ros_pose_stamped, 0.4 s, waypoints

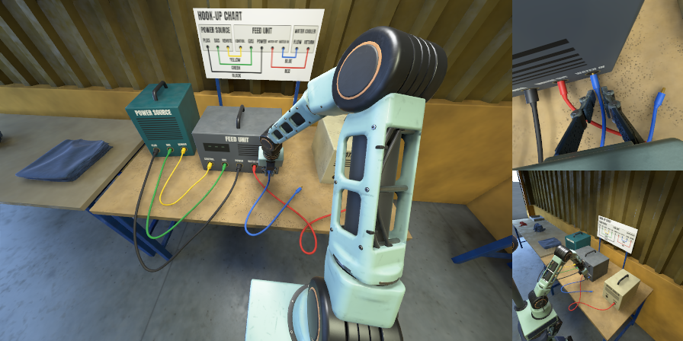R 555 135 71, 32 1 -95, 3 -100 0, 21. Base. Camera 0 143 663, 69 7 -72, 10 -100 0
pose: {position: {x: 0.5549, y: 0.1355, z: 0.0709}, orientation: {x: -0.986, y: -0.013, z: -0.165, w: 0.002}}
gripper: {position: 0.0208}
base: {forward: 0.0000, left: 0.0000, turn_left: 0.000}

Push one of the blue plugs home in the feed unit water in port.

pose: {position: {x: 0.5522, y: 0.1356, z: 0.0701}, orientation: {x: -0.986, y: -0.013, z: -0.165, w: 0.002}}
gripper: {position: 0.0206}
